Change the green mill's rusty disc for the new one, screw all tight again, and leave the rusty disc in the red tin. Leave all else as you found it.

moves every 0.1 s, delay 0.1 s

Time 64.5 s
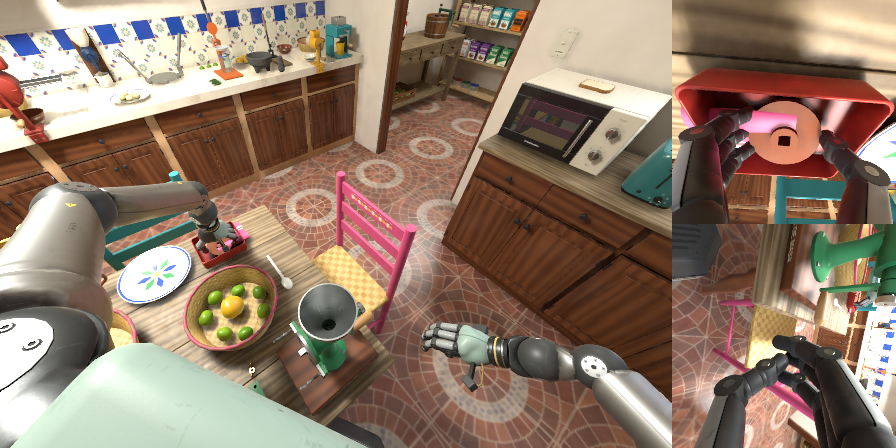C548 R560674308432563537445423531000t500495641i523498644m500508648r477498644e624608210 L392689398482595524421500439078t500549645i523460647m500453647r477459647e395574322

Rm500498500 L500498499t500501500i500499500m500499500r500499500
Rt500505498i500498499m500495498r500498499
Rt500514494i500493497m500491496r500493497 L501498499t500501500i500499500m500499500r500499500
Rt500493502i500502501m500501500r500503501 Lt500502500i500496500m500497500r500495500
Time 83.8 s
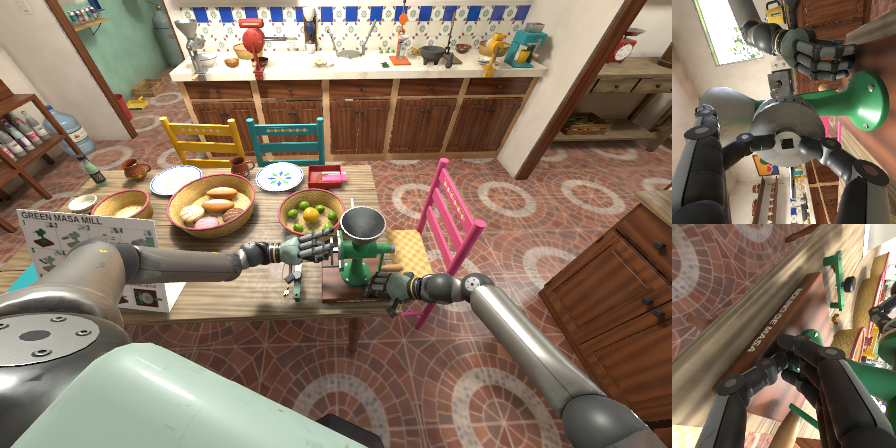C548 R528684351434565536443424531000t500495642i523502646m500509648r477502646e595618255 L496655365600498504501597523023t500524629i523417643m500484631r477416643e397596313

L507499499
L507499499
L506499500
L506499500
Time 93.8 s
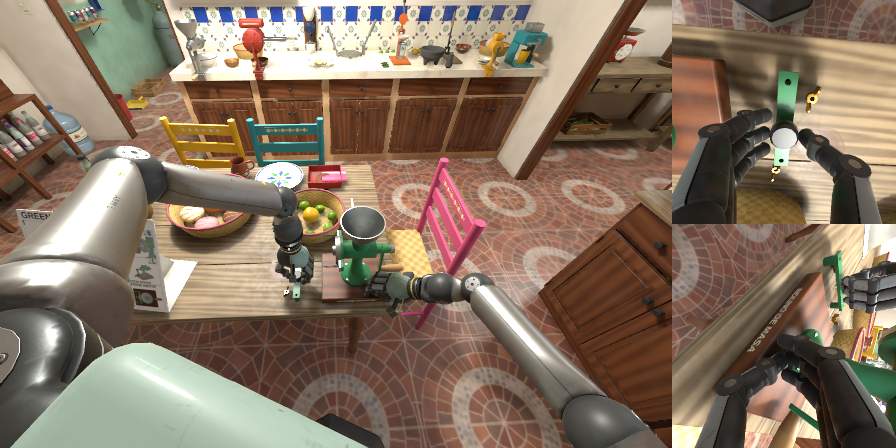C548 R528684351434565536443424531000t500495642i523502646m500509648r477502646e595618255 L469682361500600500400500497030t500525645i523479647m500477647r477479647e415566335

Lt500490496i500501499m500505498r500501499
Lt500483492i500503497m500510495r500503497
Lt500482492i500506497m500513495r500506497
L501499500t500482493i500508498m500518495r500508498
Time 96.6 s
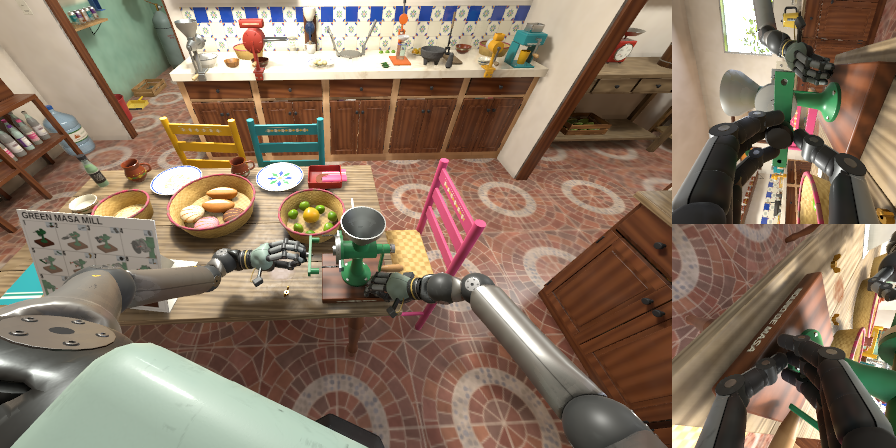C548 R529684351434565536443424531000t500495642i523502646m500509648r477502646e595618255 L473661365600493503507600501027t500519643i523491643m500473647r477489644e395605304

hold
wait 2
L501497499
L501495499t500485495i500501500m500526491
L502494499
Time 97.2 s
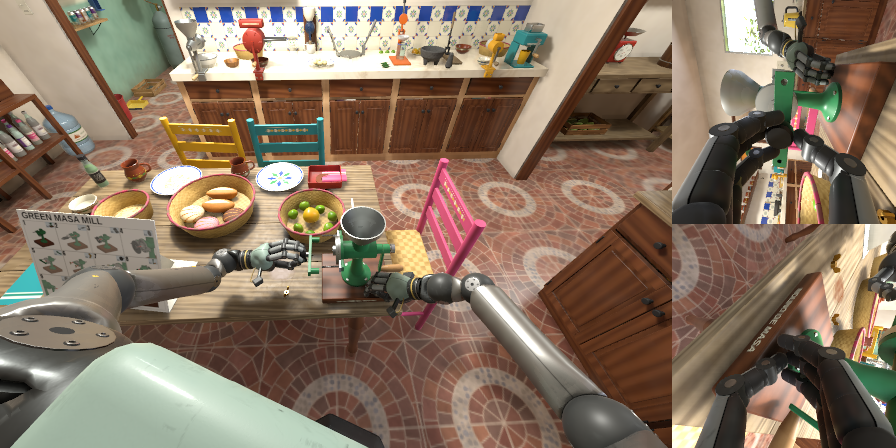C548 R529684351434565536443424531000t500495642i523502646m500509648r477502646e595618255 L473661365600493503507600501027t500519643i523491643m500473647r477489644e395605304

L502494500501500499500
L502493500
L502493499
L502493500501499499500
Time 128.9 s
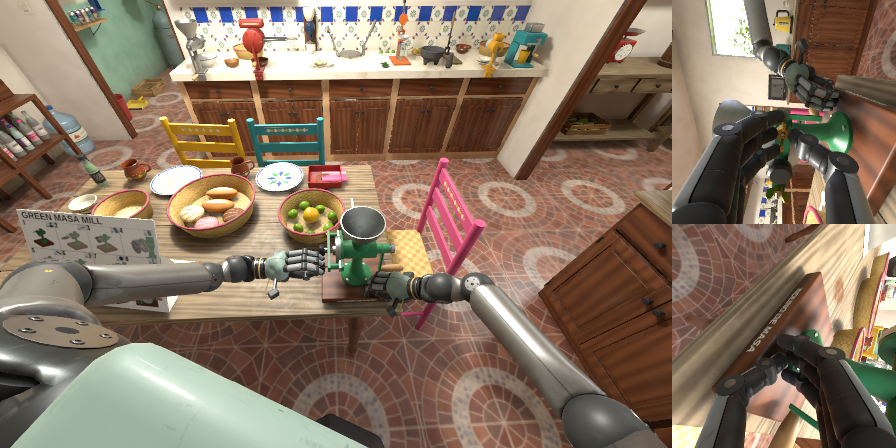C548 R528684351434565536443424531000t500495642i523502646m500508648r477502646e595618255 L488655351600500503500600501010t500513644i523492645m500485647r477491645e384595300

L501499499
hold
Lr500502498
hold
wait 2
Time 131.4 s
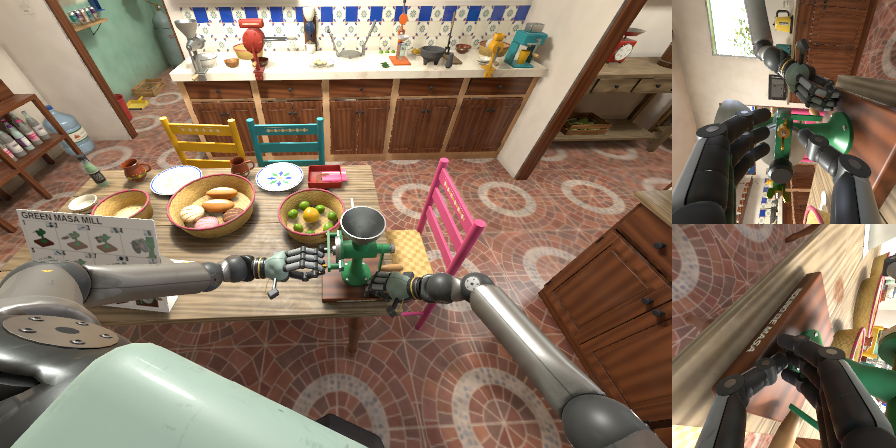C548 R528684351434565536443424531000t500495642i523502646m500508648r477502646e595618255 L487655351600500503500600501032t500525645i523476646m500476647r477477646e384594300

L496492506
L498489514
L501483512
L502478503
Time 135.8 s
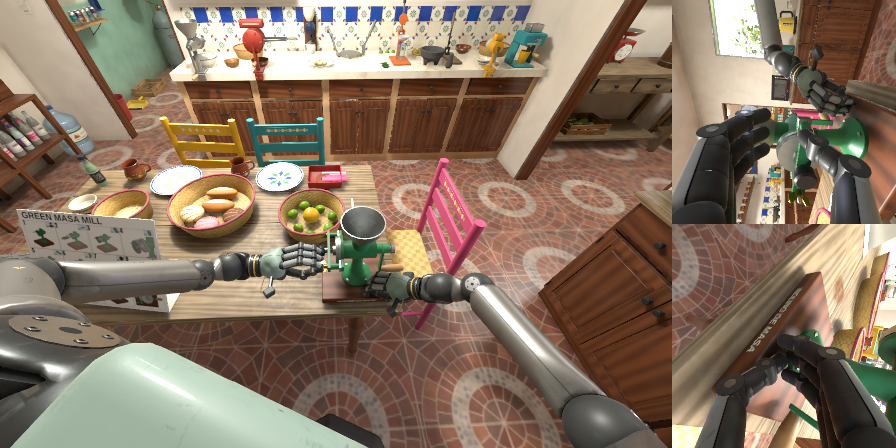C548 R529684351434565536443424531000t500495642i523502646m500508648r477502646e595618255 L487647347600500503500600501030t500524644i523476646m500476647r477477646e379588298

L501518512
L501508521t500504501
L500495522
L500484517t500504501
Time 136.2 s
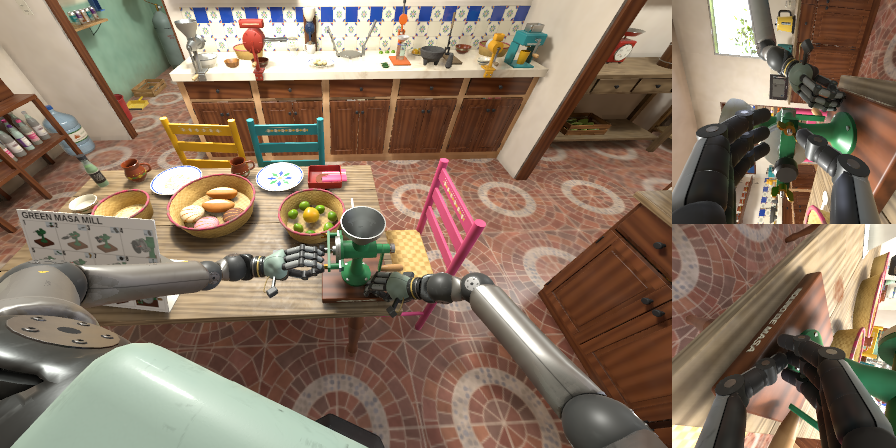C548 R529684351434565536443424531000t500495642i523502646m500508648r477502646e595618256 L487653352600500503500600500031t500524645i523476646m500476647r477477646e383594299

L500485510
hold
Lt500498499
Lt500497499
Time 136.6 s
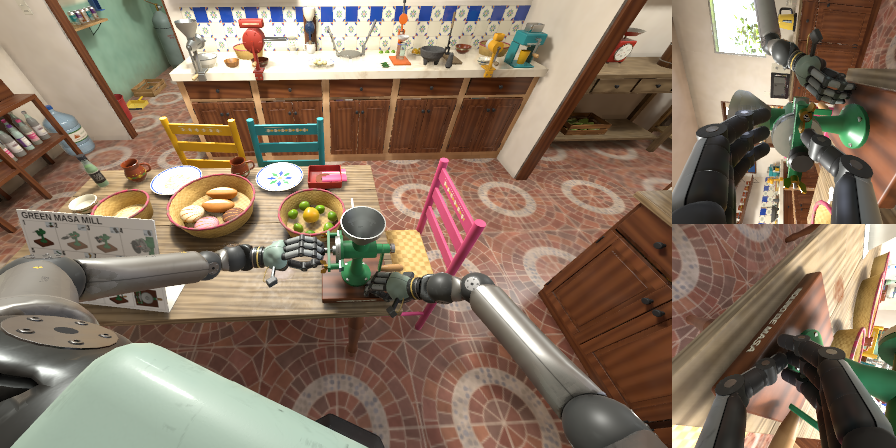C548 R528684351434565536443424531000t500495642i523502646m500508648r477502646e595618255 L487649356600500503500600500035t500529646i523476646m500476647r477477646e383592301

Lt500496499
L501498498t500496499
L502497497t500495499
L502497497
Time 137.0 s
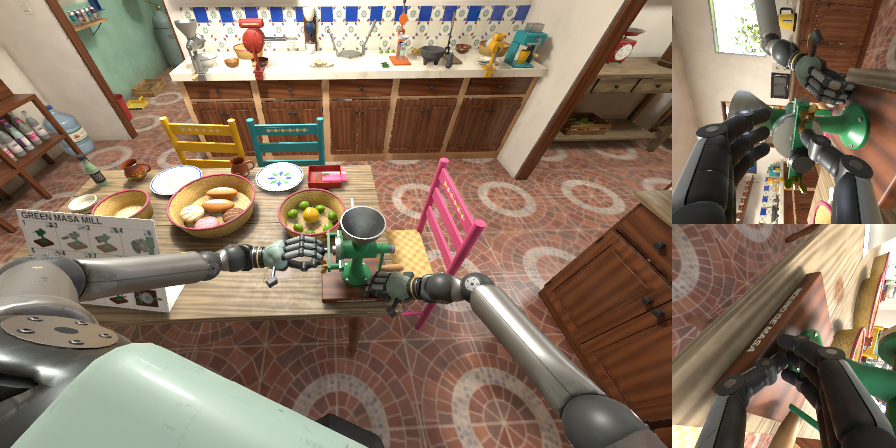C548 R528684351434565536443424531000t500495642i523502646m500508648r477502646e595618255 L487648356600500503500600500034t500528645i523476646m500476647r477477646e383592300

L502497496t500495499
L501496496
L501494496
L501494496
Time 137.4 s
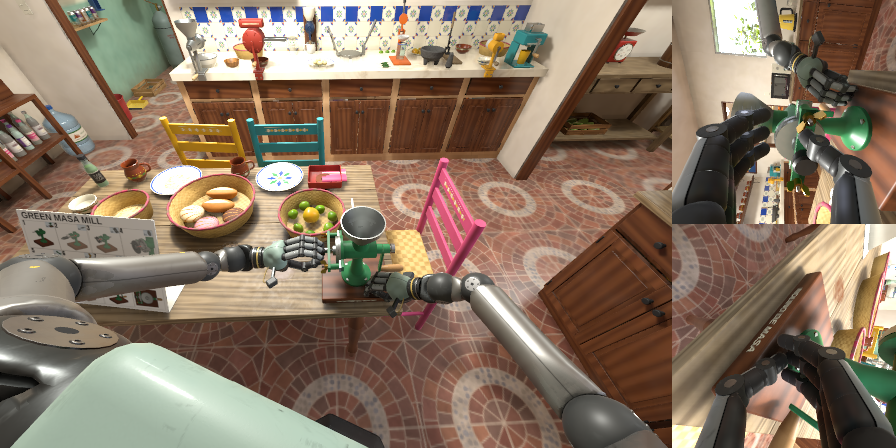C548 R529684351434565536443424531000t500495642i523502646m500508648r477502646e595618255 L487647355600500503500600500033t500526645i523476646m500476647r477477646e382591300

L501494496t500496499
L502495495
L502495494t500495499
L501495494
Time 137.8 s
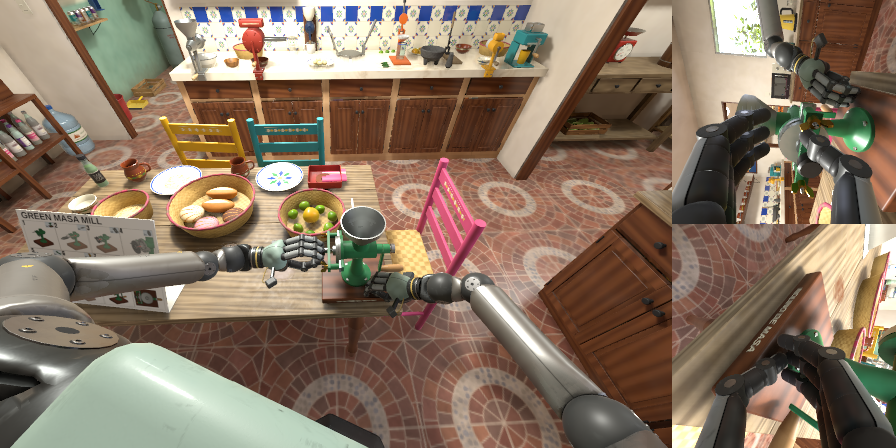C548 R529684351434566536443424531000t500495642i523502646m500508648r477502646e595618255 L487645353600500503500600500033t500527645i523476646m500476647r477477646e381590299

L501496493t500494499
L502497491
L502498491
L501499500500500500500
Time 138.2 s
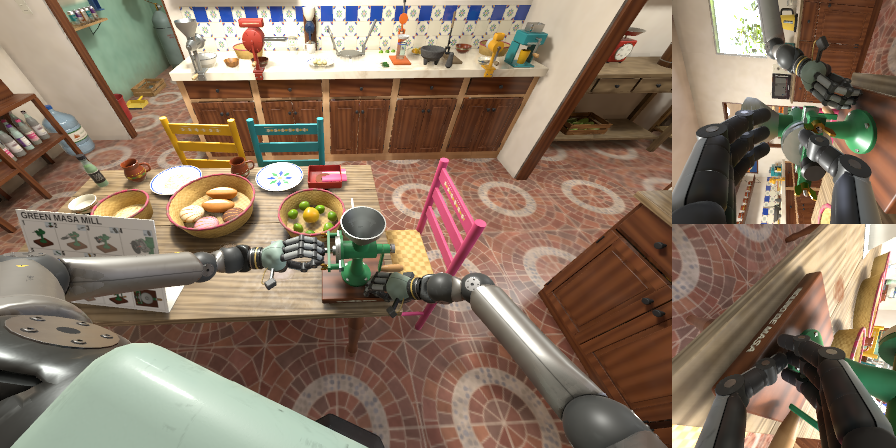C548 R529684351434566536442425532000t500495642i523502646m500508648r477502646e596618255 L487644352600500504500600501032t500526645i523476646m500476647r477477646e380588299

hold
L501500500499500500500t500497499
L500500499t500502500
Lt500504500
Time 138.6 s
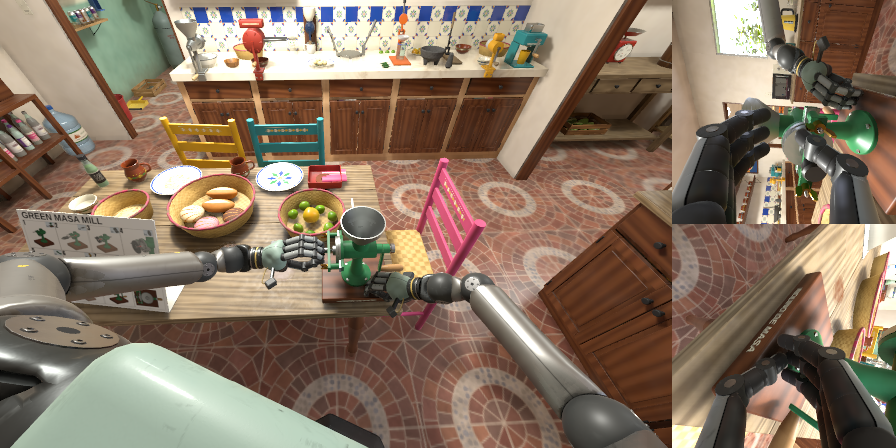C548 R528684351434565536443424531000t500495642i523502646m500508648r477502646e595618255 L487644352600500503500600501028t500522644i523476646m500476647r477477646e380589299

hold
Lt500504500
R501503497 L496499500t500503501
R501499496501500502500 L490499500499500501500t500503501
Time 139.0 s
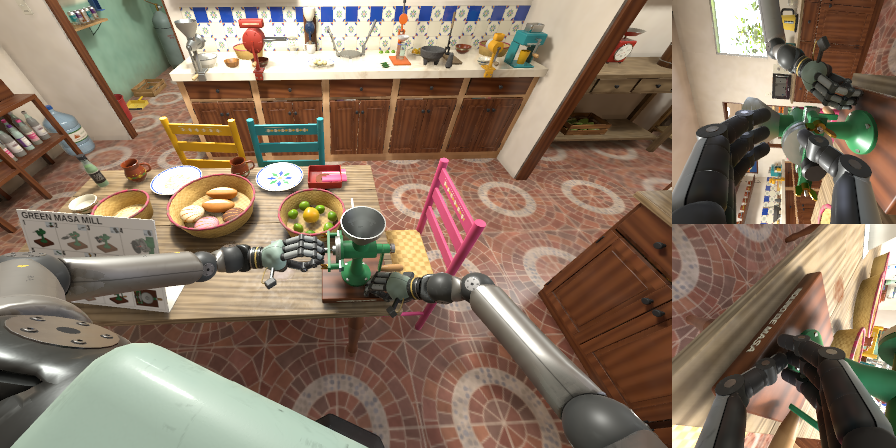C548 R528684351434565536443424531000t500495642i523502646m500508648r477502646e595618255 L487644352600500503500600500031t500525644i523476646m500476647r477477646e380589299

R503492495 L481500499499498503500
R507484492 L473500496499495506500t500502500i500498500m500498499r500497500
R515480487501500502500 L465500490498491511500t500505500i500494500m500495499r500494500
R523481481m500498499 L461502486497487516500t500508500i500491500m500491500r500491500
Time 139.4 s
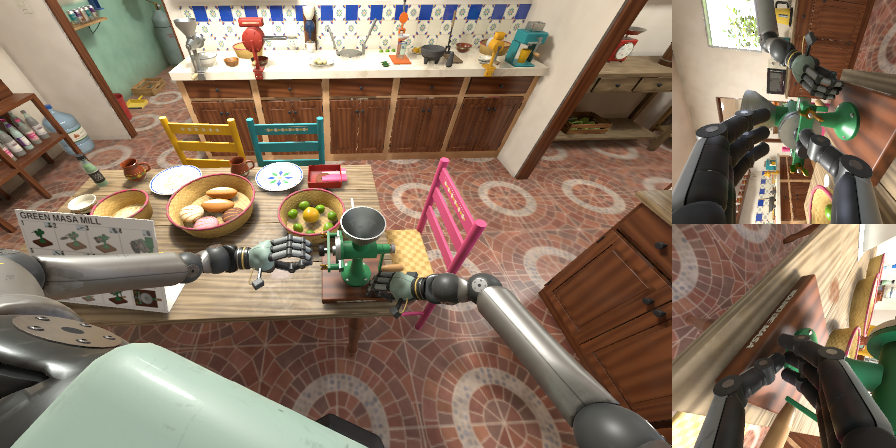C548 R530680348433564536443423531000t500492643i523502646m500507648r477502646e598618252 L477645351599507509493600498034t500527645i523476646m500475647r477475646e376583295

R533484476501500501500t500496501i500505501m500502499r500504501 L463503484497485518500t500509500i500490500m500490500r500490500
R540487474t500489501i500512501m500510499r500512501 L468502484497485518500
R540490475t500485502i500517501m500514500r500517501 L477501488497489514500
R536490478500500501500t500487501i500514500m500513500 L485501492498493509500
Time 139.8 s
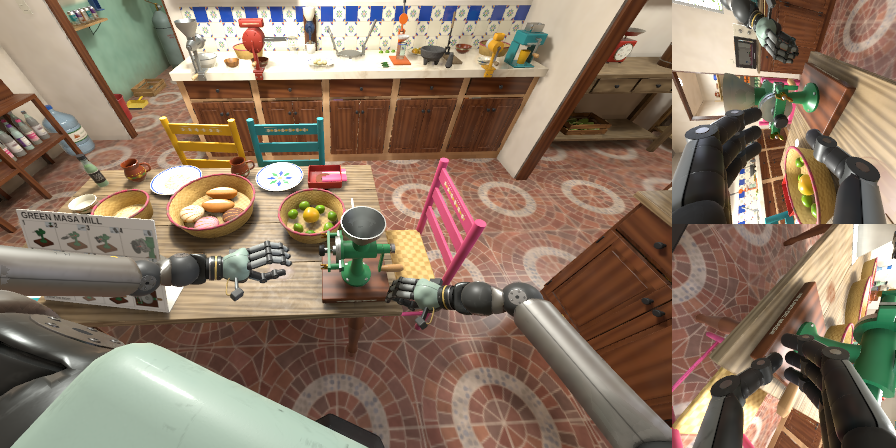C548 R545673339432564537444423530006t500487644i523508647m500511647r477508646e609616242 L462646346590533528469595489052t500535645i523466646m500466647r477466646e367562290

R525494483i500509500r500509500 L493501496499497504500
R515496489t500496500
R507498494t500499500m500501500r500502500
hold
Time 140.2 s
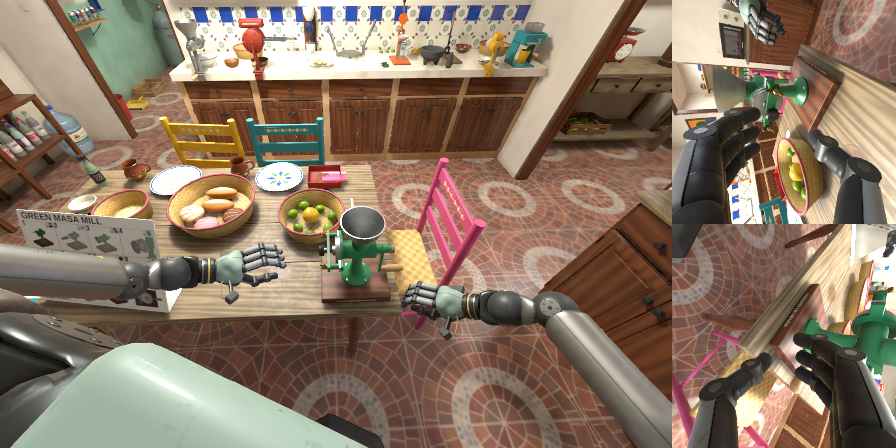C548 R554671332432563537445422530027t500477645i523520647m500521647r477520646e615613234 L459647345587538531465592486054t500537645i523465646m500465647r477465646e366556289

Rt500501500m500499499 L500499499
R500499499
Rm500499500
hold
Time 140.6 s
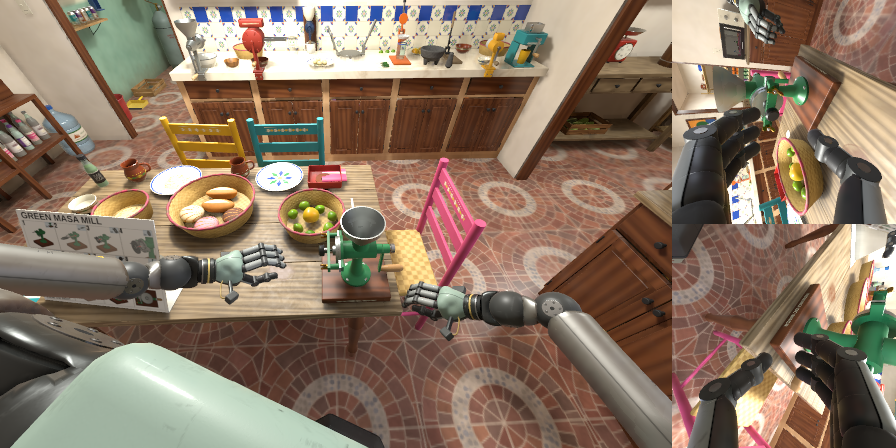C548 R555671332432563537445422530025t500478645i523520647m500520646r477520646e616613233 L459647345587538531465593486054t500537645i523465646m500465647r477465646e366556289

hold
hold
hold
hold
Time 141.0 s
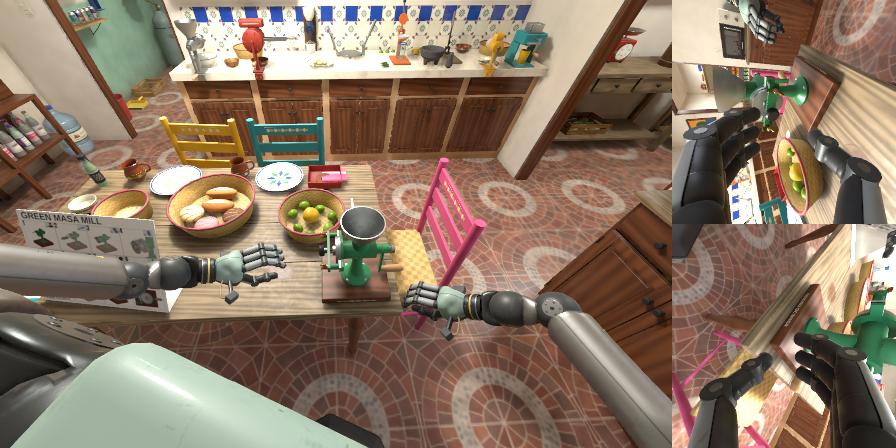C548 R555671332432563537445422530025t500478645i523520647m500520647r477520646e616613233 L459647345587538531465593486054t500537645i523465646m500465647r477465646e366556289

done
